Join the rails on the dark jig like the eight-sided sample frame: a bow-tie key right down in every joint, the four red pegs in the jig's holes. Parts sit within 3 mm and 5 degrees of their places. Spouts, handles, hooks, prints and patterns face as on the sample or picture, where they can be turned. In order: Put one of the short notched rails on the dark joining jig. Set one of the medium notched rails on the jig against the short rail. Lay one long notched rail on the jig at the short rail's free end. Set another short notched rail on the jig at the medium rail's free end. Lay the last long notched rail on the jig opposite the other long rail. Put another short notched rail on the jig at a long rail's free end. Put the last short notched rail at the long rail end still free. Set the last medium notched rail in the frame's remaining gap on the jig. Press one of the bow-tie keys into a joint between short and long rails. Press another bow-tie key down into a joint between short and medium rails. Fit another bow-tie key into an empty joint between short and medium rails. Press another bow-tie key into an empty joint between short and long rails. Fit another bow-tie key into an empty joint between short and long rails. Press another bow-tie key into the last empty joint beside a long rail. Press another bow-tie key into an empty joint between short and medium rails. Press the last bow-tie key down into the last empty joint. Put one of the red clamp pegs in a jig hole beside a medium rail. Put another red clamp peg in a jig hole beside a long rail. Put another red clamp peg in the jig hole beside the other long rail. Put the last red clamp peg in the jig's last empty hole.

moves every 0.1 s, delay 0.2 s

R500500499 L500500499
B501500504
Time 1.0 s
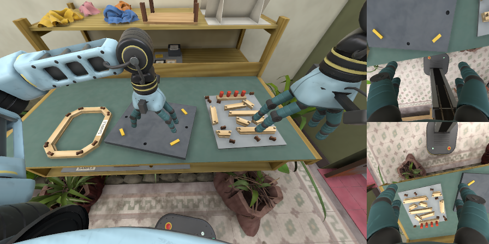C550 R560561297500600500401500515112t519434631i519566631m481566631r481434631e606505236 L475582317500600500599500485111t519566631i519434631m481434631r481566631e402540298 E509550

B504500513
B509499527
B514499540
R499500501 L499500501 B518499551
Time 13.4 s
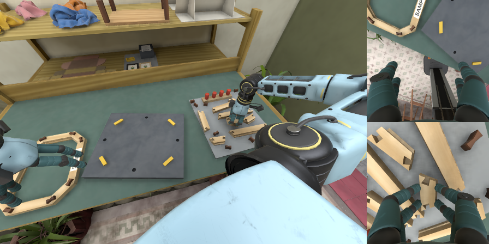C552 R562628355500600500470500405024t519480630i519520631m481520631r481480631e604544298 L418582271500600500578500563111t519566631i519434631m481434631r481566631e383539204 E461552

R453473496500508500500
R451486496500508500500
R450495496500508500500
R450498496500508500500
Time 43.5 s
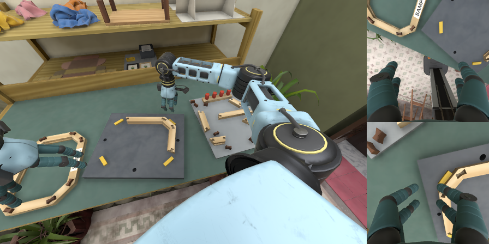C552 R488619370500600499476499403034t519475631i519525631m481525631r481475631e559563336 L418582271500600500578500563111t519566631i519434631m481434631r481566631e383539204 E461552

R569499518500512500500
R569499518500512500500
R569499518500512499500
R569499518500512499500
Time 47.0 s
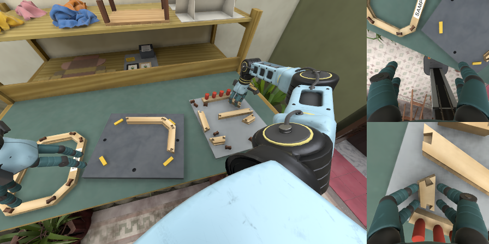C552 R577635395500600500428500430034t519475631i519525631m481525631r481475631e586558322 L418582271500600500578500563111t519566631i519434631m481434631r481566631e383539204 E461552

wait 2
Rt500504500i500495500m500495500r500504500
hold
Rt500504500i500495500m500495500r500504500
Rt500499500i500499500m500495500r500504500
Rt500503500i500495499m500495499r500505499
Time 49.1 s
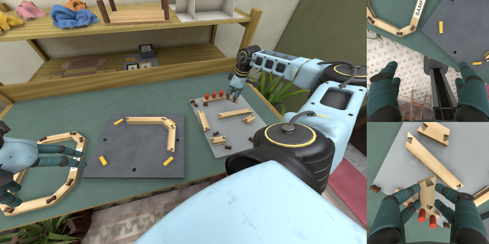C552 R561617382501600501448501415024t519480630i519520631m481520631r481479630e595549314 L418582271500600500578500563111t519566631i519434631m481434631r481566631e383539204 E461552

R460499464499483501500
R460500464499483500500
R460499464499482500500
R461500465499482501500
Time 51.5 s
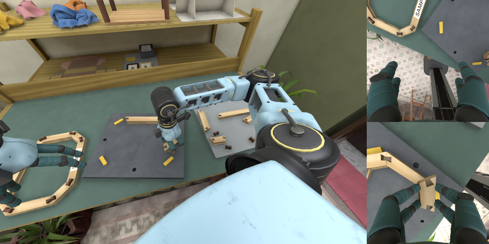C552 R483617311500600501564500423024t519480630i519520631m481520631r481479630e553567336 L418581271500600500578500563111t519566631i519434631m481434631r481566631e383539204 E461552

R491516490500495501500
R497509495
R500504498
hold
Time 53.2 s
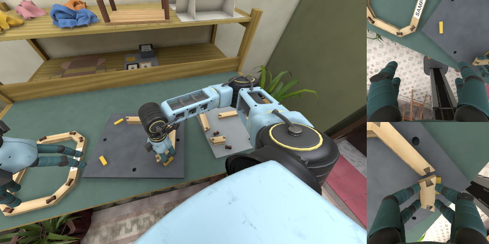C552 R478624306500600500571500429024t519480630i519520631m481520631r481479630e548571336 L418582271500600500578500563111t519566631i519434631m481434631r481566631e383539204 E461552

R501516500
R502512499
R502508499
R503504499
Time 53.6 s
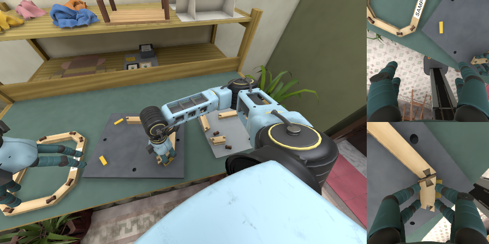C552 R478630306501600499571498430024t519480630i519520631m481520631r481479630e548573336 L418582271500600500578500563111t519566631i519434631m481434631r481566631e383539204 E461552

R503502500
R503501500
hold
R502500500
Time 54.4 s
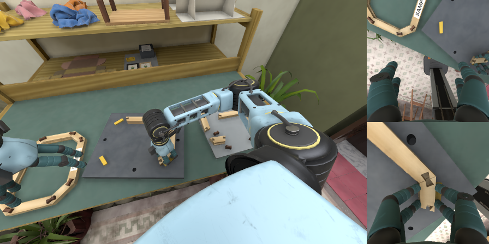C552 R479632306501600499571499430024t519480630i519520631m481520631r481479630e549573335 L418582271500600500578500563111t519566631i519434631m481434631r481566631e383539204 E461552

Rt500503500i500495499m500495499r500505499
Rt500499500i500501500m500501500r500499500
Rt500497500i500503500m500503500r500497500
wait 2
Ri500502500m500502500
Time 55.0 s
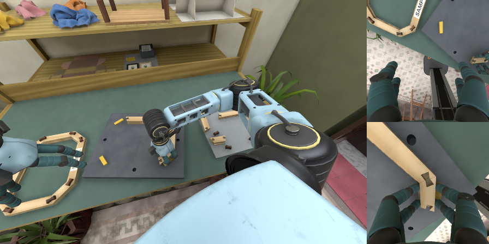C552 R479632306501600499571499430029t519477631i519522631m481522631r481477631e549573335 L418582271500600500578500563111t519566631i519434631m481434631r481566631e383539204 E461552

R500499499t500499500i500502500m500502500r500499500
Ri500502500m500502500
hold
Rt500499500m500501500
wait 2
R502492501
R505483504500501500500
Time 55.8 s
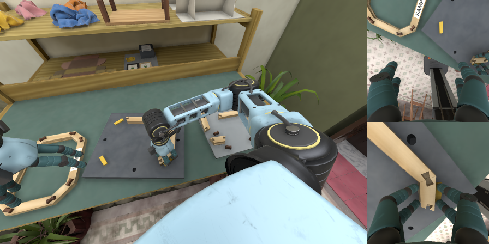C552 R479631306501600499571499430034t519475631i519525631m481525631r481475631e549573335 L418582271500600500578500563111t519566631i519434631m481434631r481566631e383539204 E461552

R514471513500503500500
R525464523500505500500
R536469534500507500500
R543481540500508500500
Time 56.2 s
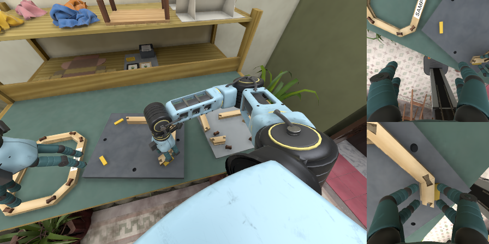C552 R483623310501600499569499428034t519475631i519525631m481525631r481475631e555569336 L418582271500600500578500563111t519566631i519434631m481434631r481566631e384539204 E461552

R547492543501508500500
R548497544501508500500
R549499543501509499500
R550499542500509499500
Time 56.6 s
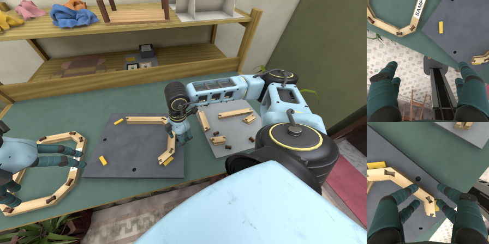C552 R498618325500600499562499422034t519475631i519525631m481525631r481475631e574561330 L418581271500600500578500563111t519566631i519434631m481434631r481566631e383539204 E461552

R551499540500509499500
R552499539501509500500
R552500538501509500500
R553499537501509499500
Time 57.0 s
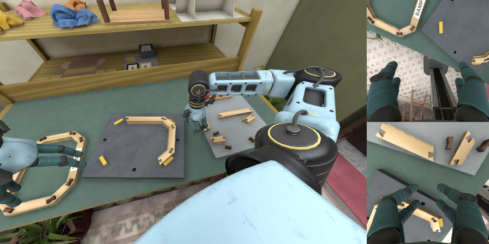C552 R515618340500600499553499415034t519475631i519525631m481525631r481475631e588554321 L418582271500600500578500563111t519566631i519434631m481434631r481566631e383539204 E461552

R553499536501509499500
R554499535501509499500
R555500533501509500500
R556499532501509500500e512494483
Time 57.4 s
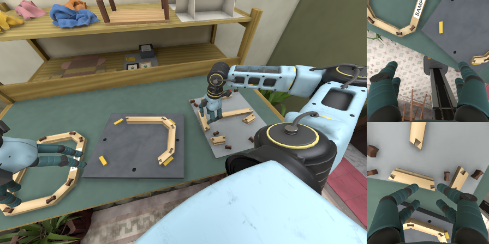C552 R533618353500600499544499410034t519475631i519525631m481525631r481475631e596549312 L418581271500600500578500563111t519566631i519434631m481434631r481566631e383539204 E461552

R557499531501509500500
R557500530501509499500
R556504527501509499500
R552509524501508499500
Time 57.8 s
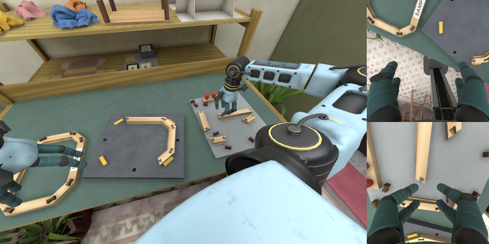C552 R552619364499600499534500406034t519475631i519525631m481525631r481475631e600547307 L418582271500600500578500563111t519566631i519434631m481434631r481566631e383539204 E461552

R544517519501507499500
R534522514501505499500
R521520508
R510514504500502500500
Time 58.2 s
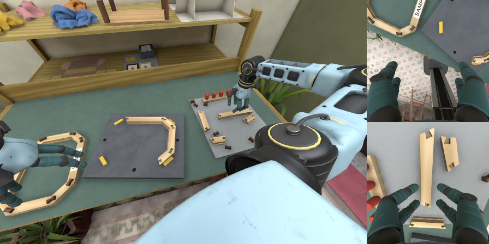C552 R569624372500600500526500403034t519475631i519525631m481525631r481475631e600546306 L418582271500600500578500563111t519566631i519434631m481434631r481566631e383539204 E461552

hold
R501502499
R500500498
hold
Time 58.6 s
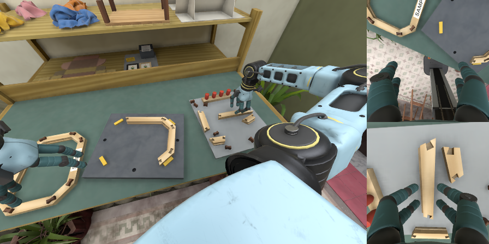C552 R571628373500600499524500403034t519475631i519525631m481525631r481475631e600547307 L418582271500600500578500563111t519566631i519434631m481434631r481566631e383539204 E461552

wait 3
R499499498
hold
R499498498
hold
hold
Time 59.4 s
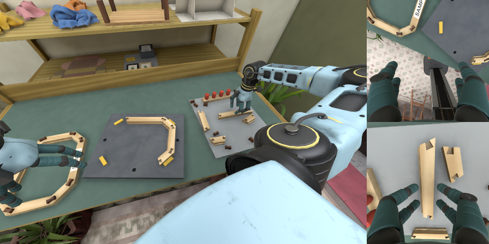C552 R571628373500600500524500403034t519475631i519525631m481525631r481475631e600547307 L418582271500600500578500563111t519566631i519434631m481434631r481566631e383539204 E461552

hold
R500506499
R500512499
R500517499
R500517499501500499500
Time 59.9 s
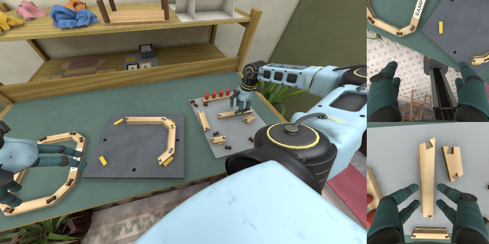C552 R571629373500600499524499403034t519475631i519525631m481525631r481475631e599547307 L418582271500600500578500563111t519566631i519434631m481434631r481566631e383539204 E461552

R500514499
R500509498
hold
hold
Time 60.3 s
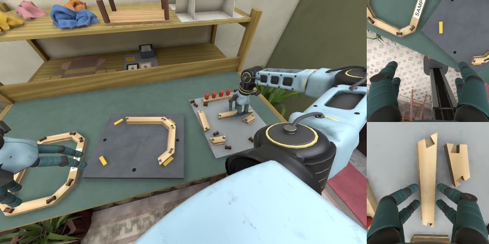C552 R571635373500600500524500403034t519475631i519525631m481525631r481475631e598548309 L418582271500600500578500563111t519566631i519434631m481434631r481566631e383539204 E461552

R500499499
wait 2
R500499499t500504500i500495500m500495500r500504500
hold
Rt500504500i500495500m500495500
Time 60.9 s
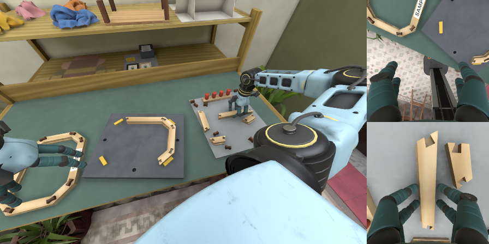C552 R571635373501600500524500403033t519476631i519524631m481524631r481476631e598548309 L418582271500600500578500563111t519566631i519434631m481434631r481566631e383539204 E461552

Rt500504500i500498500m500498500r500501500
Rt500504499i500491497m500492497r500508498
Rt500510496i500482493m500482493r500517494
Rt500515494i500475489m500475489r500524490
Ri500477490m500477490
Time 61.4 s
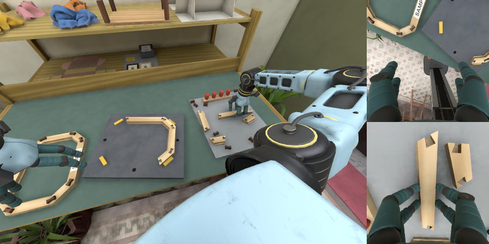C552 R571635373501600500524500403026t519479631i519521631m481521631r481479631e598548309 L418582271500600500578500563111t519566631i519434631m481434631r481566631e383539204 E461552

R500494498m500477491
R500484498
R500469499
R499454499
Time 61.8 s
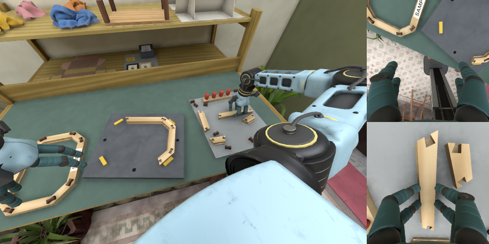C552 R571634373501600500524500403024t519480630i519520630m481520630r481480630e599548308 L418582271500600500578500563111t519566631i519434631m481434631r481566631e383539204 E461552

R499450499e506497490
R500457498
R500472499
R500486499
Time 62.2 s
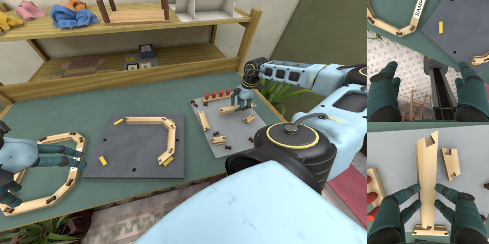C552 R571620373501600500524500403024t519480630i519520630m481520630r481480630e601546305 L418582271500600500578500563111t519566631i519434631m481434631r481566631e383539204 E461552

hold
hold
hold
B500501500
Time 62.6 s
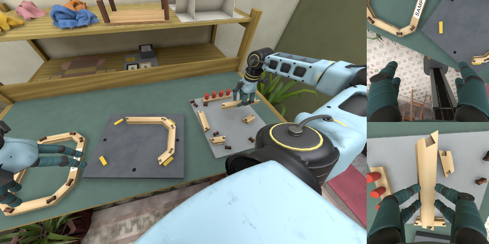C552 R571615373501600500524500403024t519480630i519520630m481520630r481480630e601546304 L418582271500600500578500563111t519566631i519434631m481434631r481566631e383539204 E461552

B504508501
B510521502
R497497498500500500500 B517534504
B522544505
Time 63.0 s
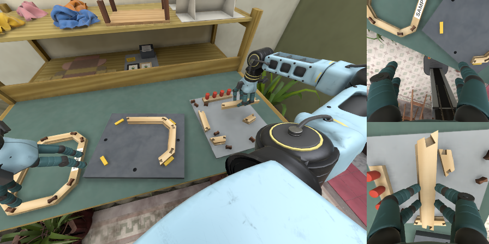C552 R570616373500600500524500403024t519480630i519520630m481520630r481480630e598546304 L417581271499600500578501563111t519566631i519434631m481434631r481566631e380539203 E461552

B524548506
B523546505
B519539505
R506502500 B513527503
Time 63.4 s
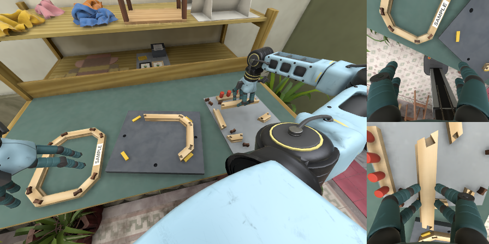C552 R571614373501600500524500403024t519480630i519520630m481520630r481480630e603546304 L418582271500600500578500563111t519566631i519434631m481434631r481566631e385539204 E461552

B506512501
hold
hold
hold
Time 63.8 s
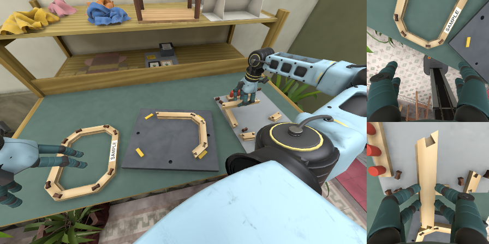C552 R572615373501600500524500403024t519480630i519520630m481520630r481480630e603546304 L419582271500600500578500563111t519566631i519434631m481434631r481566631e384539205 E461552

hold
hold
hold
hold
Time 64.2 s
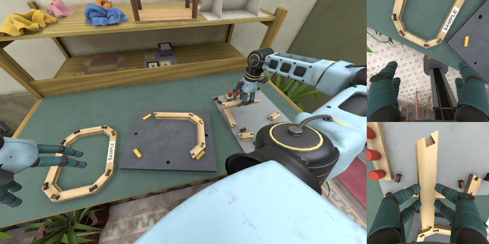C552 R571615373500600500524500403024t519480630i519520630m481520630r481480630e601546304 L418582271500600500578500563111t519566631i519434631m481434631r481566631e383539204 E461552

hold
hold
hold
hold
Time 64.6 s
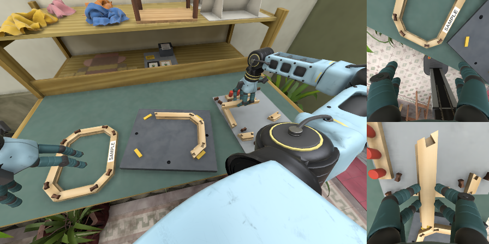C552 R571615373500600500524500403024t519480630i519520630m481520630r481480630e601546304 L418582271500600500578500563111t519566631i519434631m481434631r481566631e383539204 E461552

hold
R495499497
R488499495500501500500
R472500490500502500500
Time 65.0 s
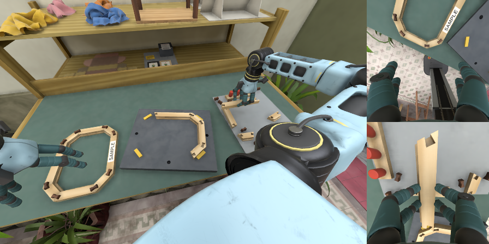C552 R571615373500600500524500403024t519480630i519520630m481520630r481480630e601546304 L418582271500600500578500563111t519566631i519434631m481434631r481566631e383539204 E461552

R456500484500503500500
R444500479500504500500
R439500475500505500500
R438500471500505500500
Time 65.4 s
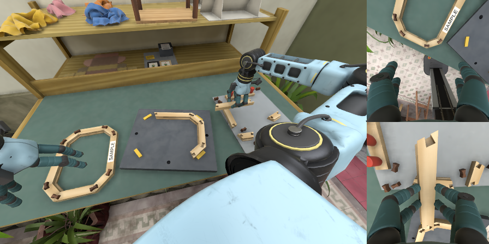C552 R558616369501600500521500402024t519480630i519520630m481520630r481480630e600546306 L418582271500600500578500563111t519566631i519434631m481434631r481566631e383539204 E461552

R438500468500505501500
R440500466500505501500
R441500464500505501500
R442500462500505501500
